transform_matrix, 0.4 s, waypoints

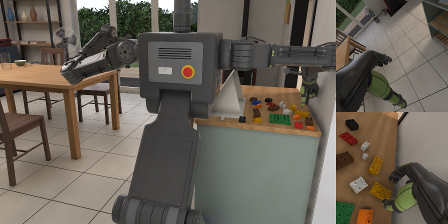R 496 -510 876, 0 0 -100, 96 -26 -1, 49, tips 15 15 124, 24 79 125, 6 79 125, -10 40 66, -22 39 59. L 388 444 1028, 0 0 -100, -100 0 0, 96, tips 15 12 123, 21 -106 124, 4 -106 125, -13 -107 122, -28 -104 102. Base. Camera -982 -286 1265, 90 31 -31, 32 -95 0
right matrix: 0.265 0.964 -0.005 0.496 0.964 -0.265 0.002 -0.510 0.001 -0.005 -1.000 0.876; gripper: 0.049; thumb: 0.015 0.015 0.124; index: 0.024 0.079 0.125; middle: 0.006 0.079 0.125; ring: -0.010 0.040 0.066; little: -0.022 0.039 0.059
left matrix: 0.000 -1.000 -0.002 0.388 -1.000 0.000 -0.001 0.444 0.001 0.002 -1.000 1.028; gripper: 0.096; thumb: 0.015 0.012 0.123; index: 0.021 -0.106 0.124; middle: 0.004 -0.106 0.125; ring: -0.013 -0.107 0.122; little: -0.028 -0.104 0.102
base: 0.000 0.000 0.000

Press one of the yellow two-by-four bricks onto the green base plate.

right matrix: 0.265 0.964 -0.005 0.499 0.964 -0.265 0.003 -0.508 0.001 -0.006 -1.000 0.833; ring: -0.010 0.040 0.065; little: -0.021 0.039 0.060
left matrix: 0.000 -1.000 -0.002 0.388 -1.000 0.000 -0.003 0.444 0.003 0.002 -1.000 1.028
